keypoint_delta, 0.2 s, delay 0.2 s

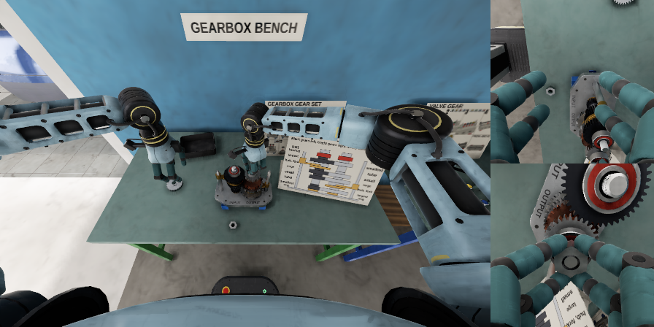R 30 496 373, 0 100 0, -47 0 88, 5, tips 19 -12 129, 19 10 130, -19 5 130, -19 -8 131. L -220 417 302, 0 100 0, 0 0 100, 46, tips 19 31 131, 19 -31 131, -19 -31 131, -19 31 131. Base. Head 0 52. Camera 728, 0 78 62, 100 0 0

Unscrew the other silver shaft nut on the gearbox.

R499499499475500474523501525t499490502i500512501m500517502r500484501 L500500500499500504499500495i500499501m500500500r500501500 B500500500
